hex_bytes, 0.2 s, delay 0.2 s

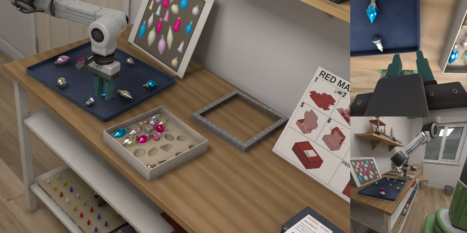R -145 990 1470, 0 100 0, 82 0 -57, 31. Base. Camera 1087, 5 59 81, 100 -9 0

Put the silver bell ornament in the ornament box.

8696F18E08087FF7E5AC9800800800
